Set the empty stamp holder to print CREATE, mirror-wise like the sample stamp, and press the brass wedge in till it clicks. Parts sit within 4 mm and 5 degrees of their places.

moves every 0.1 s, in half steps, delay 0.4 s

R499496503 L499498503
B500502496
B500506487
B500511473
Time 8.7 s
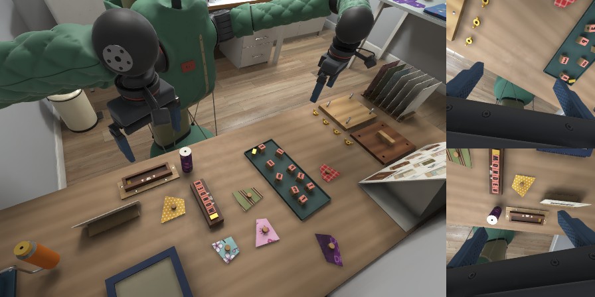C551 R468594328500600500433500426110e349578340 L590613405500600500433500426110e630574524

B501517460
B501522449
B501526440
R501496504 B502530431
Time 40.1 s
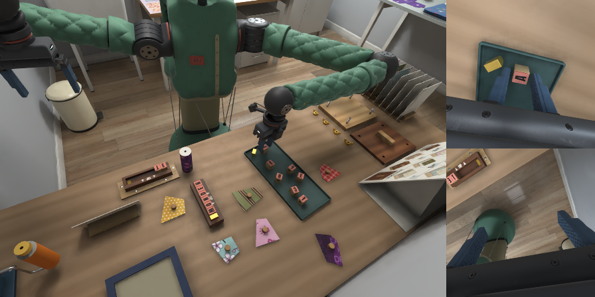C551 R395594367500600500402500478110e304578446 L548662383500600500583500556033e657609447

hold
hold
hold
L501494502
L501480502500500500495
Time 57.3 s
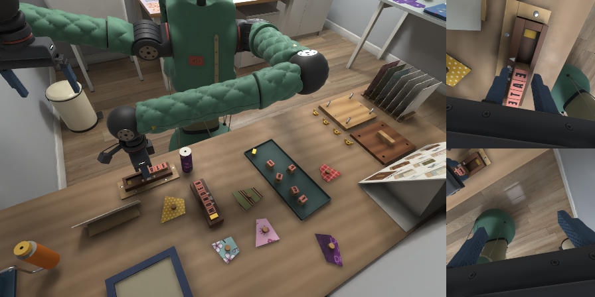C551 R395594367500600500402500478110e305577446 L446653349500600500448500585036e565580391

L610462503500442500500e582474536
L617472503500440500500e585478539
L615482504500440500500e581486540
L617488503500440500500e580488543
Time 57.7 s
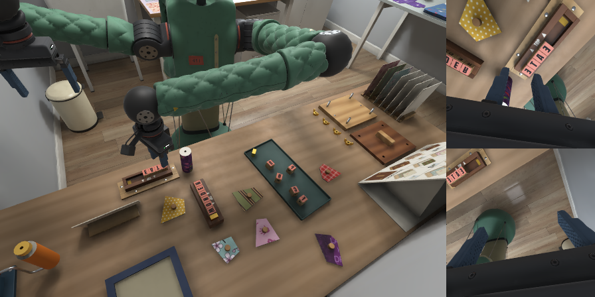C551 R395594367500600500402500478110e305577446 L465639349500600500417500556036e581569398

L617492503502442499500e578492543
L617494503502442499500e574494543
L618498503500440500500e573496547
L615500504500442500500e569500547
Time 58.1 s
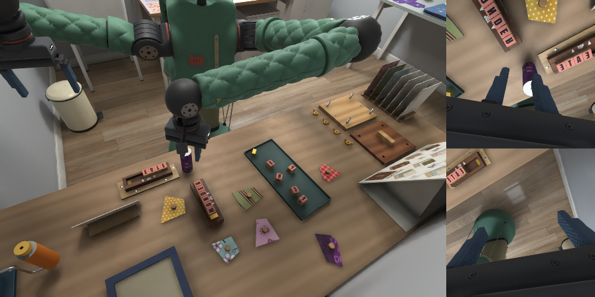C551 R395594367500600500402500478110e304577446 L489635350500600499401500515036e601564409

L617502503500442500500e565502548
L618506503500440500500e563506549
L615514504500440500500e560510546
L614524502500440500500e557514545
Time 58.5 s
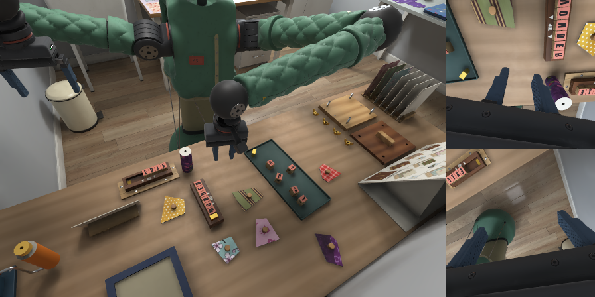C551 R395594367500600500402500478110e304577446 L514635350500600500404500472036e618562421

L612534503500440500500e552518540
L602550504502440499500e545526534
L589560503499444498500e537528525
L561558503499456498500e523526511
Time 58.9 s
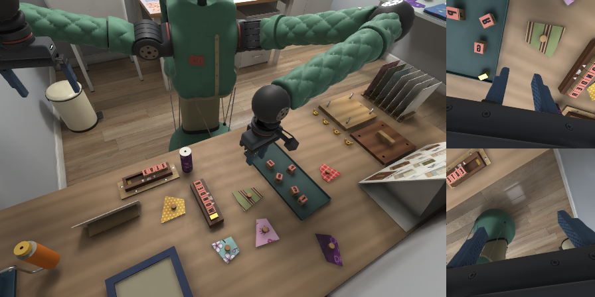C551 R395594367500600500402500478110e304577446 L538638350499600500425499433036e633563433

L533550503500466500500e509522496
L513530501500482500500
hold
hold
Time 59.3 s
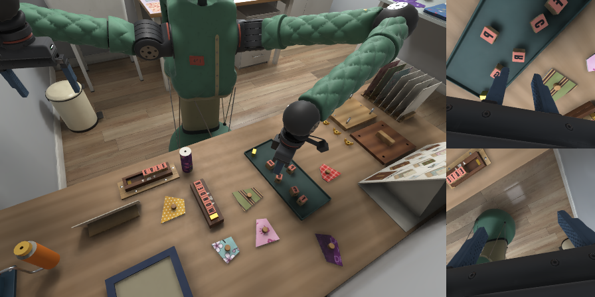C551 R395594367500600500402500478110e304578446 L556650351500600500457500410036e642567441

L501496504500500500500
hold
L501502502
L497516499
